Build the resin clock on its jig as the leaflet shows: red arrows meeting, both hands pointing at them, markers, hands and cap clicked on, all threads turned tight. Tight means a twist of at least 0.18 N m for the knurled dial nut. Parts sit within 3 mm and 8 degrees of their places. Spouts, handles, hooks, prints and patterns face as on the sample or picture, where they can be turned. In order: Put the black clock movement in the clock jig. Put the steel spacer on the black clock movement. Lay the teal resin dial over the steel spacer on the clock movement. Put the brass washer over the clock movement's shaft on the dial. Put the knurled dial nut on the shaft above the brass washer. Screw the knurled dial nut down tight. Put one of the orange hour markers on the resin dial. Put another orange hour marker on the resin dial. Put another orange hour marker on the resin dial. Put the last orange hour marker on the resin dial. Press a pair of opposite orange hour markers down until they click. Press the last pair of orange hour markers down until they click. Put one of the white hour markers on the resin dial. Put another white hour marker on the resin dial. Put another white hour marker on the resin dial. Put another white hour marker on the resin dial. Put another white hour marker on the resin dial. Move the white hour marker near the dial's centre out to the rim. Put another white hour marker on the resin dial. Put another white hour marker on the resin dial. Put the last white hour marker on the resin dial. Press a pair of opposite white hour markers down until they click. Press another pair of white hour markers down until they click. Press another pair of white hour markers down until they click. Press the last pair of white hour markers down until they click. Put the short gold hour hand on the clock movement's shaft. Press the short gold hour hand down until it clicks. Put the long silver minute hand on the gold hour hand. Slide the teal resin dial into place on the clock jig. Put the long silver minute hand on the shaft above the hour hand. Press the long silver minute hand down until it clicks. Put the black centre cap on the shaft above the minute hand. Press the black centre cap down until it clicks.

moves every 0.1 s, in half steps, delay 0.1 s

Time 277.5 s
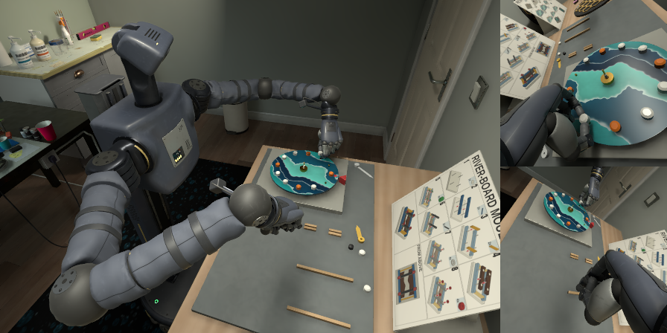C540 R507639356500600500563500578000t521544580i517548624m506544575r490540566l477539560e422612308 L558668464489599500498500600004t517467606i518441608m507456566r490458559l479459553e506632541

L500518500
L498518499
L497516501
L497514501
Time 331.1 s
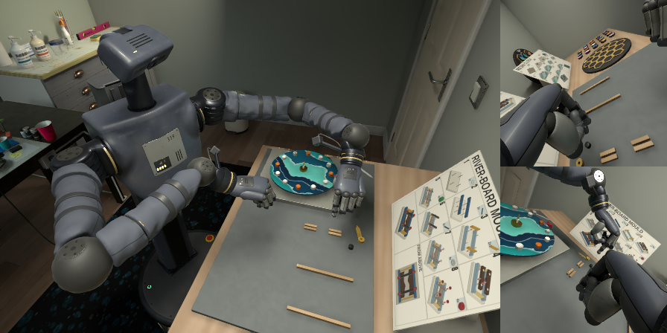C540 R502652392529595508596471501000t521544580i517547624m506544574r490540566l478539560e417610322 L550654381485595474523529593000t521456580i517452625m506456574r490460566l478461560e537631490

Lt500500510i499490503
Lt498510531i498471504
Lt495536543i498454501
Lt494554532i499454497l501500500
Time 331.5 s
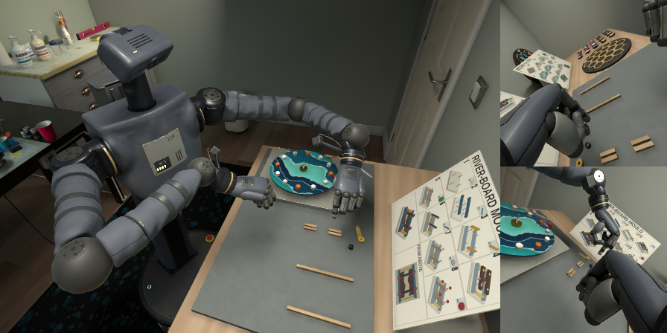C540 R502652392529595508596471501000t521544580i517547624m506544574r490540566l478539560e417610322 L550654381485595474523529593000t520459601i516435628m506456574r490460566l478461560e537631489

Lt497542514i500467495
Lt498525500
Lt499510498
hold
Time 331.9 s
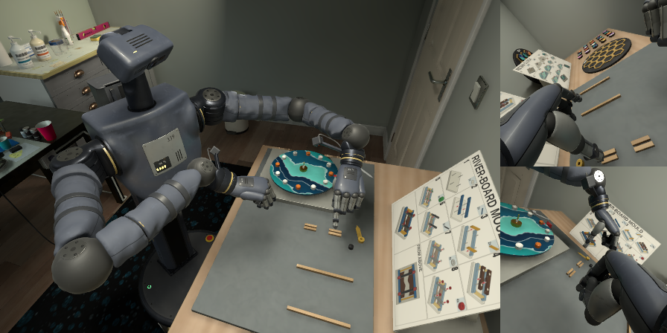C540 R502652392529595508596471501000t521544580i517547624m506544574r490540566l478539560e417610322 L550654381485595474523529593067t516508624i515396624m506456574r490460566l479461560e537631489

L499502502t500494501i500505502
L504508501502496501500t500486501i500511502
L510514501501490503500t500485498i500511501
L515518500503482503500t500488494i500512496
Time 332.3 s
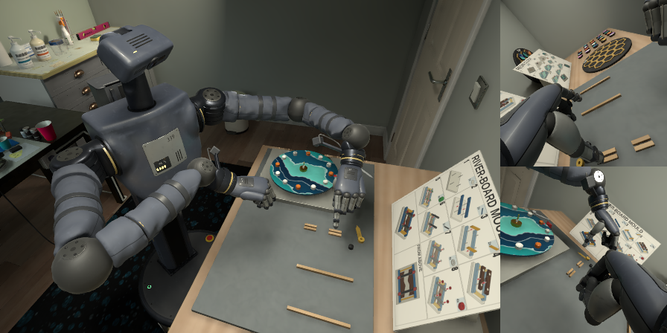C540 R502652392529595508596471501000t521544580i517547624m506544574r490540566l478539560e417610322 L551654381485595474522529593062t515505624i515400626m506456574r490460566l479461560e537631489

L517520499505476504500t500490488i500510491
L516518497507472504500t501489485i501513483
L517520499507472504500t501488488i501511486
L517520499507472504500t501487493i501510491
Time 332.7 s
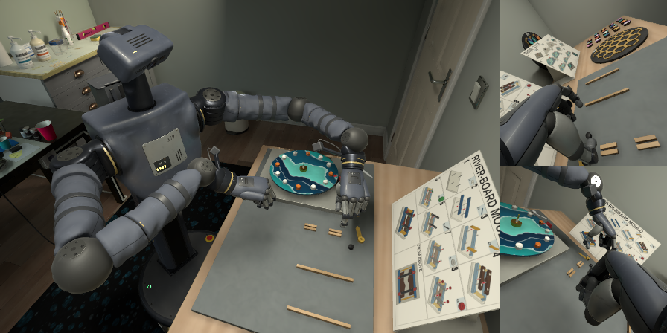C540 R502652392529595508596471501000t521544580i517547624m506544574r490540566l478539560e417610322 L555659381486596476503525597033t516486611i516420613m506456574r490460566l479461560e537631491

L517520499507472504500i501510498
L517520499507472504500t501496499i501505499
L517520499508472502500i500504500
L518520497508472502500t500501500i500502500
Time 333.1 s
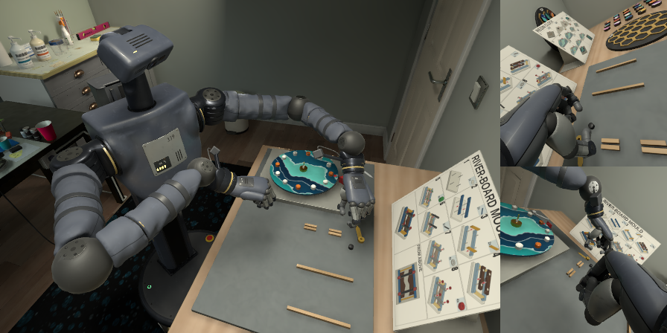C540 R502652392529595508596471501000t521544580i517547624m506544574r490540566l478539560e417610322 L559663380487597478483519597018t517476606i517430607m506456574r490460566l479461560e537630491

L516520497508472502500
L518522497510472503500
L518520497510472501500t500497499i500504499m500500498r500500499l500499498e504496474
L515520499510472501500t500499500i500501500m500501500r500500501l500499500e505496470
